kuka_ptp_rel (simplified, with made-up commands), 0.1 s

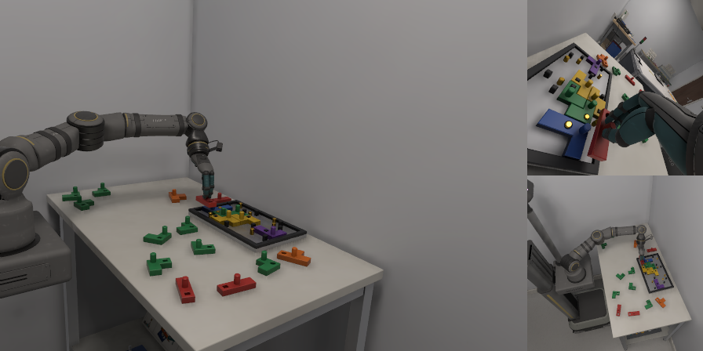R joints -37 76 -77 49 30 95 98, 569 -8 77, -2 -7 -100, -32 -94 7, 6, tips 13 28 104, 20 47 106, 6 47 105. Torso joints 524. Base. Camera -58 -972 435, 64 73 -25, 76 -64 7

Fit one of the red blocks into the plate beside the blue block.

PTP_REL {A1 -2.28, A2 -0.51, A3 0.04, A4 4.21, A5 0.03, A6 -3.52, A7 -1.85}
GRIP(0.0)
